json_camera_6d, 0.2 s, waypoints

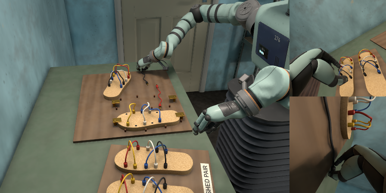R -14 -150 1328, -12 30 95, -98 11 -16, 9, tips 12 24 105, 13 54 105, 5 36 61. L 150 89 626, -29 70 66, 91 -1 42, 15, tips 13 -20 104, 13 -59 105, 6 -37 63. Base. Camera 632, 0 -83 -56
{"right": {"position": [-0.014, -0.150, 1.328], "rotation": [0.150, 0.948, -0.280, -0.981, 0.107, -0.161], "gripper": 0.009, "thumb": [0.012, 0.024, 0.105], "index": [0.013, 0.054, 0.105], "middle": [0.005, 0.036, 0.061]}, "left": {"position": [0.150, 0.089, 0.626], "rotation": [-0.300, -0.717, 0.629, 0.909, -0.014, 0.417], "gripper": 0.015, "thumb": [0.013, -0.020, 0.104], "index": [0.013, -0.059, 0.105], "middle": [0.006, -0.037, 0.063]}, "base": [0.000, 0.000, 0.000]}

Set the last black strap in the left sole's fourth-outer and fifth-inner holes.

{"right": {"position": [-0.013, -0.150, 1.329], "rotation": [0.150, 0.948, -0.280, -0.981, 0.107, -0.161], "gripper": 0.009, "thumb": [0.012, 0.024, 0.105], "index": [0.012, 0.054, 0.105], "middle": [0.005, 0.036, 0.062]}, "left": {"position": [0.150, 0.089, 0.626], "rotation": [-0.300, -0.718, 0.629, 0.909, -0.014, 0.417], "gripper": 0.015, "thumb": [0.013, -0.020, 0.104], "index": [0.013, -0.059, 0.105], "middle": [0.006, -0.037, 0.063]}, "base": [0.000, 0.000, 0.000]}
